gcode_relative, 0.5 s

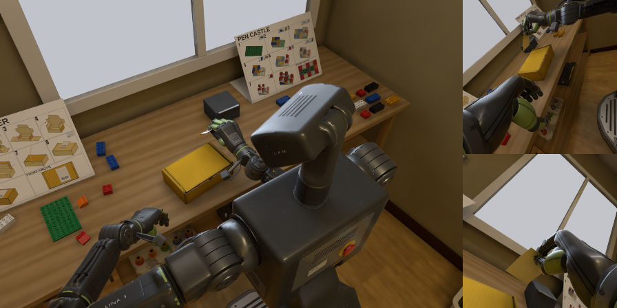R 565 -83 180, 90 7 -43, 43 3 90, 0, tips 17 45 122, 21 54 125, 7 54 125, -11 47 119, -27 52 109. L 338 237 106, -1 -20 -98, -69 71 -14, 46, tips 15 -16 124, 21 -77 125, 4 -77 125, -13 -78 122, -28 -80 109. Base. Camera -266 377 1082, 57 -37 -73, -55 -84 0

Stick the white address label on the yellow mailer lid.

T1 G91 G1 X-36.8 Y54.6 Z-14.8 A0.5 B-0.9 C1.8 S0.0
T2 G91 G1 X-0.2 Y0.3 Z0.0 A0.0 B0.0 C0.0 S46.3
